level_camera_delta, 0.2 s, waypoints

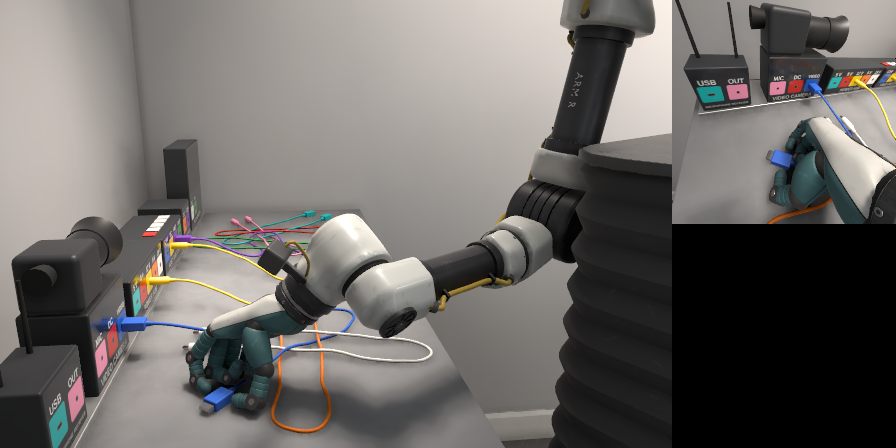R -131 354 532, -25 89 -39, -84 0 54, 20, tips 17 22 106, 17 72 108, 6 43 74, -10 40 66, -21 39 59. Base. Camera 1132, 0 26 96, 100 0 0

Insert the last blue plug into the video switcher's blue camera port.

R501502501500500501493t501505500i501495500m500500500r500501499l500500500 B500500500
